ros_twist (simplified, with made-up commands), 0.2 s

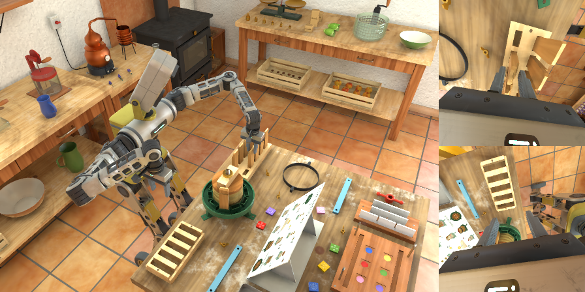R 340 -292 352, 0 0 -100, -100 0 0, 58. L 455 282 149, 0 0 -100, -100 1 0, 28. Base. Camera 1005 -924 1358, -39 63 -67, 86 50 -3

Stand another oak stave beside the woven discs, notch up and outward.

right_twist: {linear: {x: 0.000, y: 0.000, z: 0.000}, angular: {x: 0.00, y: 0.00, z: 0.00}}
right_gripper: {position: 0.058}
left_twist: {linear: {x: -0.001, y: -0.001, z: -0.003}, angular: {x: 0.00, y: 0.00, z: 0.00}}
left_gripper: {position: 0.000}
cmd_vel: {linear: {x: 0.000, y: 0.000}, angular: {z: 0.00}}
